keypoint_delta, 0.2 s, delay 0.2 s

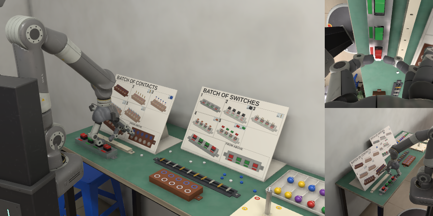R -250 696 1460, 0 100 0, 71 0 70, 22, tips 0 -24 158, 30 121 160, 0 21 160, -30 122 159. Base. Camera 760, 0 35 94, 100 1 0

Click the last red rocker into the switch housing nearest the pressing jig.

R479427519497499496503500502t500500500i500504496m500500500r500503497
